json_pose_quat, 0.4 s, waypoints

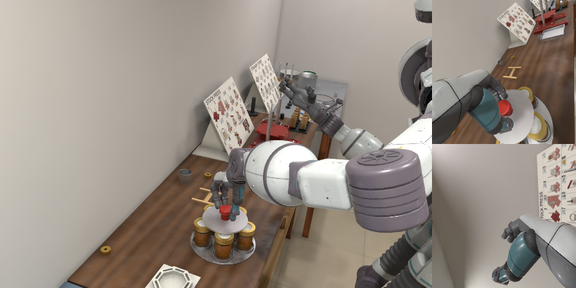R 497 -283 388, 24 66 71, 94 -35 1, 80, tips 21 7 153, 33 108 155, 9 108 155. L 580 282 134, -1 0 -100, -74 67 1, 51, tips 21 -22 154, 34 -94 155, 9 -94 154. Base. Camera 307 1305 862, 27 -86 -43, -94 -33 7
{"right": {"position": [0.497, -0.283, 0.388], "rotation": [0.525, -0.312, -0.222, -0.761], "gripper": 0.080, "thumb": [0.021, 0.007, 0.153], "index": [0.033, 0.108, 0.155], "middle": [0.009, 0.108, 0.155]}, "left": {"position": [0.580, 0.282, 0.134], "rotation": [0.004, 0.403, -0.915, -0.004], "gripper": 0.051, "thumb": [0.021, -0.022, 0.154], "index": [0.034, -0.094, 0.155], "middle": [0.009, -0.094, 0.154]}, "base": [0.000, 0.000, 0.000]}

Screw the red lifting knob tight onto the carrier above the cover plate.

{"right": {"index": [0.034, 0.108, 0.154], "middle": [0.009, 0.109, 0.155]}, "left": {"position": [0.580, 0.283, 0.134], "rotation": [-0.002, 0.609, -0.793, -0.003]}}
